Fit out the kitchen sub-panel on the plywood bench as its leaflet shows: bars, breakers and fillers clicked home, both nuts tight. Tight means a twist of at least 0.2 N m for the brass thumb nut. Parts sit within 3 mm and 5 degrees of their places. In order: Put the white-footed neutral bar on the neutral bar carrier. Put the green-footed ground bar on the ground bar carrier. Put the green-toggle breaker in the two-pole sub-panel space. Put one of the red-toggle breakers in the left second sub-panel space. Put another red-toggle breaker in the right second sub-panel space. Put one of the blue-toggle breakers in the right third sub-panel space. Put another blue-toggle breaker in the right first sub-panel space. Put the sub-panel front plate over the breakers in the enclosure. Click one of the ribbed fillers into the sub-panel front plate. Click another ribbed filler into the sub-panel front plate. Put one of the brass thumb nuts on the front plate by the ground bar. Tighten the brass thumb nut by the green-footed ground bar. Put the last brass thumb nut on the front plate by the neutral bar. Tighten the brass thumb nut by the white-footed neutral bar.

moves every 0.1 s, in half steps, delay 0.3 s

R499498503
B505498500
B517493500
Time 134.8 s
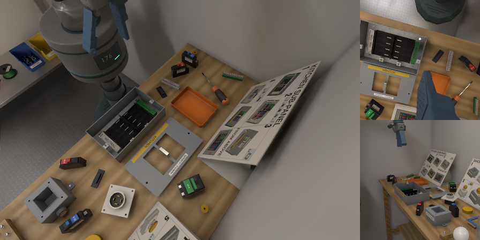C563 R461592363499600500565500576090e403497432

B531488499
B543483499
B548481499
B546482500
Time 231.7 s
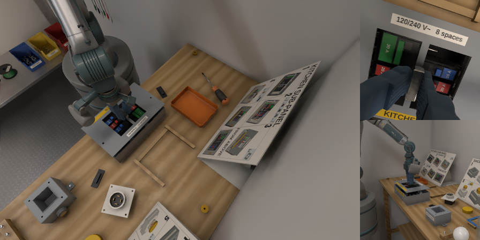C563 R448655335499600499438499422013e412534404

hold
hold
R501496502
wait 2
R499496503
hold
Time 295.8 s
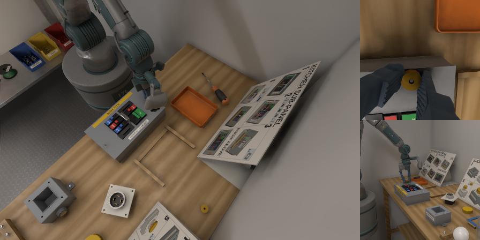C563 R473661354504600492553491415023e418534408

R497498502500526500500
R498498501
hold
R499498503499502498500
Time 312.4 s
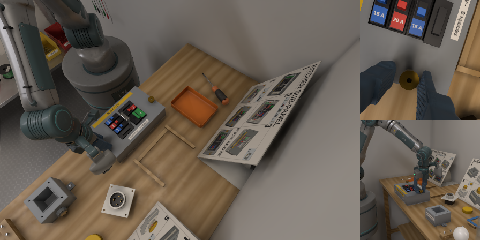C563 R437660308512598514590495456033e412544377

R496498518495384498500
R494498517495384496500
R490498515497384495500
R488498511499384494500
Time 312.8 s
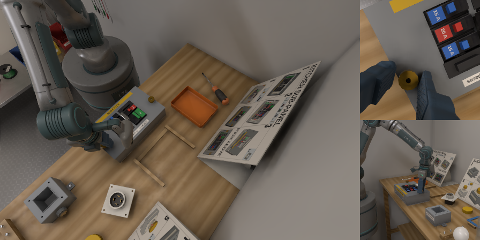C563 R438660311502599516596494528033e414544377

R487498510499384494500
R484498509499386494500
R484498504502386495500
R484498500504384495500
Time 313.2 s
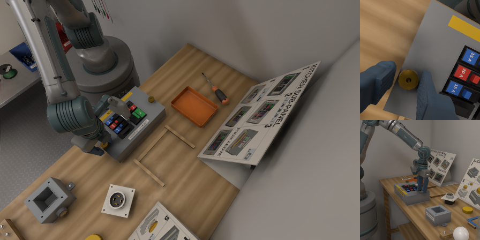C563 R436660313495599512542491590033e415543380

R485498497504384495500
R485498494504384495500
R489498492505394497500
R495498491504414500500
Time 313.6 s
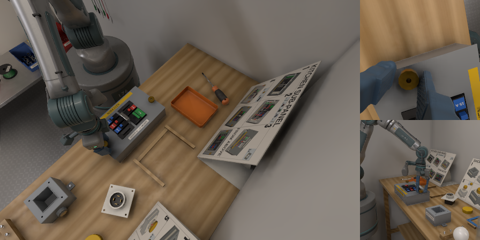C563 R432661313491599508460490591033e414541383

R502498495502442499467
R502498499500472500500
hold
R501498502500500500500
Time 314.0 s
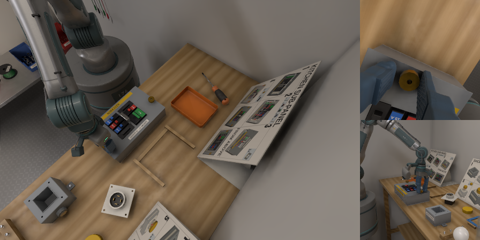C563 R431661311490599505410489543033e414541383

hold
hold
hold
hold
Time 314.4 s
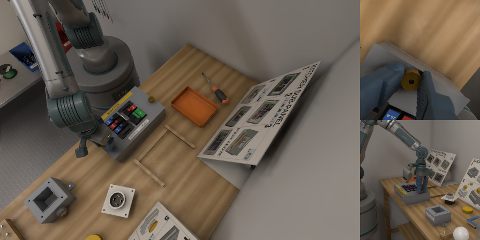C563 R431661311490599504407489536023e414541383

R500498504500526500500
R502498508500554500500
R505498509500580500500
R506498510498600501500
R508498510498610501500
R509498509499612498500
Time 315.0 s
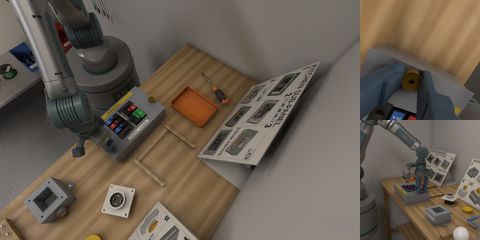C563 R431661312490599506416489553023e414542382

R510498506499612498500
R512498505499612498500
R510498501500612500500
R510498501500612500500
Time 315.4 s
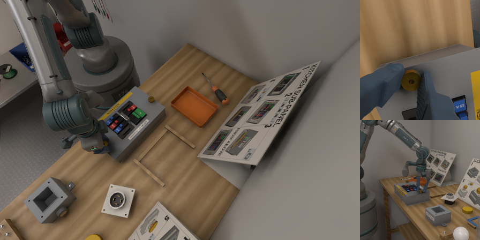C563 R434661313498599511485489598023e413542381

R508498498500612500500
R507498496500612500500
R506498494498612501500
R504498495497612499500
